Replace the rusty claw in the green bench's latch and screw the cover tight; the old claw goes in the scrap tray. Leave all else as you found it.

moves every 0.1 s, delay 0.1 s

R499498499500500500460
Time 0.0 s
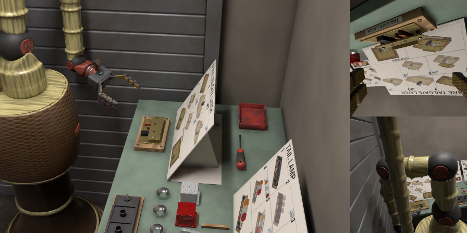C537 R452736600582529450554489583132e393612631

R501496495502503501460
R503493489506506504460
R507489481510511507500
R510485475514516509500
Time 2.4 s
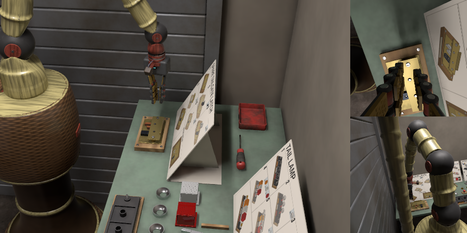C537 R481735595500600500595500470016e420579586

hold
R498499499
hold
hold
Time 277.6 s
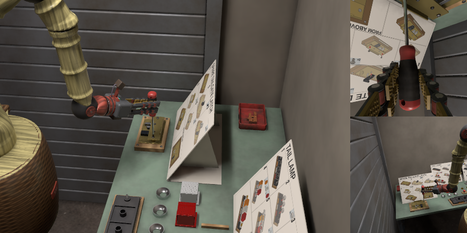C537 R476719562570539560436499576032e408590513

R497503498499504501500
hold
hold
hold
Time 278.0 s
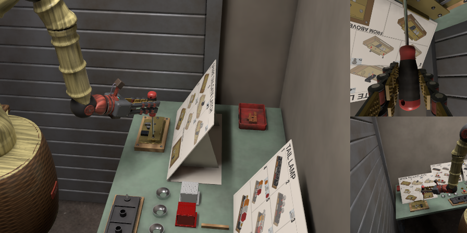C537 R476719562572539558437500578032e407589514

R497492498
R497479498
R499460499
R499443499
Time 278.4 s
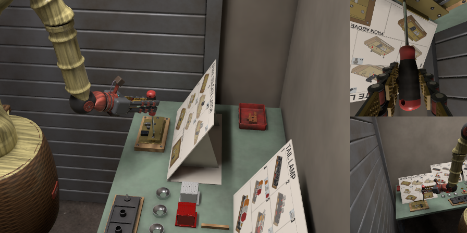C537 R476714562572540557438499579032e404586514

R496445498
R499446499
R501448499
R501447499
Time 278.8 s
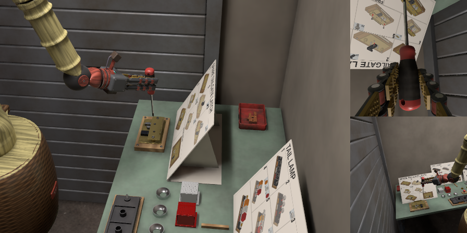C537 R475691561572540557439499579032e385571506

R500446499
R499446499
R500446500500499500500
R503447501500497500500
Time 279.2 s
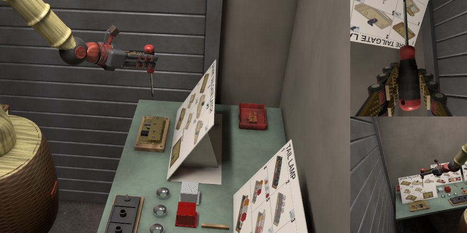C537 R475669561572540557438499579032e365562499

R509458504498491501500
R515471507496486503500
R519480508495484504500
R521489511494480504500
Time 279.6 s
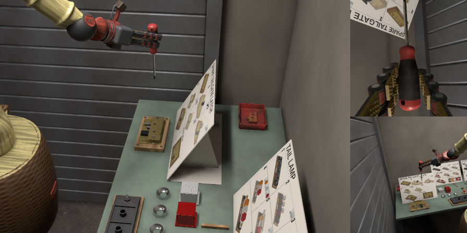C537 R481653564560546566426500567032e361556497

R521496513494476504500
R521500515492474505500
R520501516491472505500
R517502518490471503500
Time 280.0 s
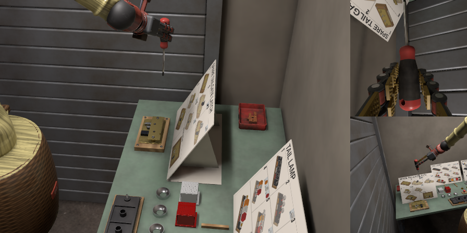C537 R489652570534557575408501540032e376556500

R514503518490471502500
R511503518490472501500
R508503516490472500500
R506503515490471499500
